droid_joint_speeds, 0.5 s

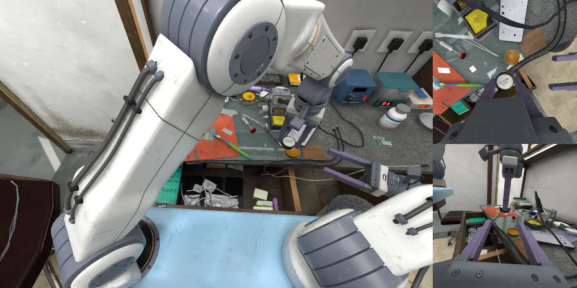R joints 65 61 112 50 94 5, 538 -306 78, 42 91 0, 91 -42 1, 62. L joints -51 37 87 0 56 25, 590 -192 99, 0 0 -100, -43 -90 0, 42. Torso joints 595. Camera 233 4 566, 58 3 -81, 6 -100 0

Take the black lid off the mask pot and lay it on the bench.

[-0.39, -0.04, 0.35, 0.39, -0.18, -0.25, 0.23, 0.00, 0.00, 0.00, 0.00, 0.00, 0.00, 0.60, 0.000]
